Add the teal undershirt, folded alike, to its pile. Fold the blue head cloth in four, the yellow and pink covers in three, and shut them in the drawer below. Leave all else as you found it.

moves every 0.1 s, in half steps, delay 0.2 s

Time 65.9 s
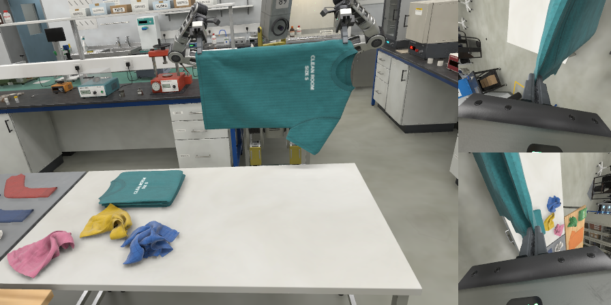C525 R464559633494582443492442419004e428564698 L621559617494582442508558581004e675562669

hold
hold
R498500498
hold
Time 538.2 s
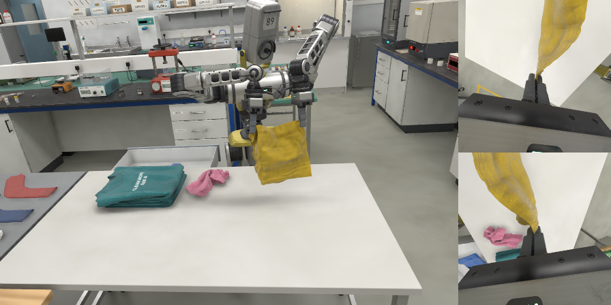C525 R514621540489597478511479403002e450575567 L562621545502598479489521597002e599540611

B498500496
B495500487
B490500474
R498498502 B485501461
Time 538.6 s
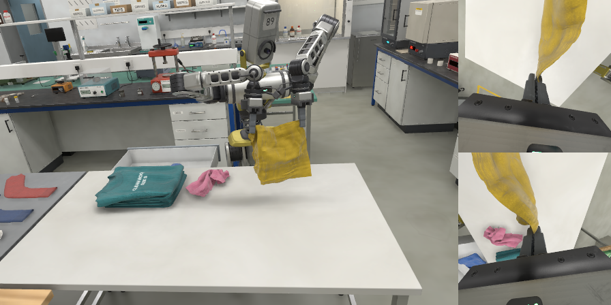C525 R512621540488597478509479403002e448575569 L561621545502598479490521597002e599540611

L496498501 B481501450
R498498502 B477501441
L498500500 B474501433
R498500502 B472502427
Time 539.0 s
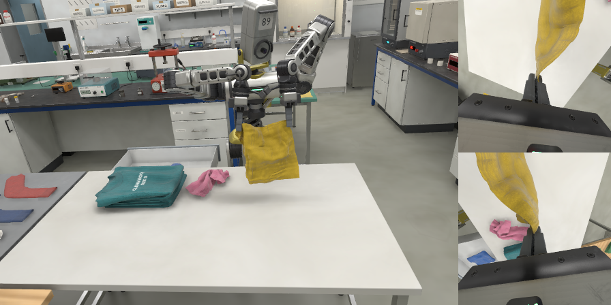C525 R496621551485597480496479402002e437575589 L544621549499598479504521598002e592540609

B471502424
L500500500500502500500 B471502423
B472502425
B473502429
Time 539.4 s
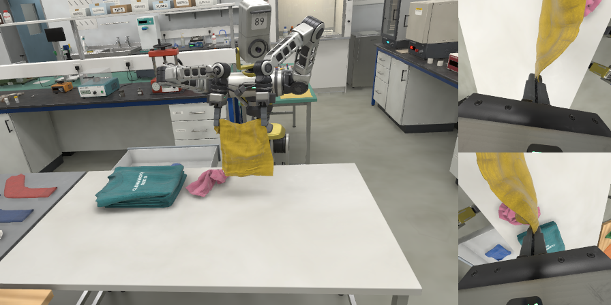C525 R476621570482597483477479405002e427576614 L524621558495598480523521595002e583540607

L502500500 B475502435
B478501443
B482501453
R500500498502500500500 B487501465
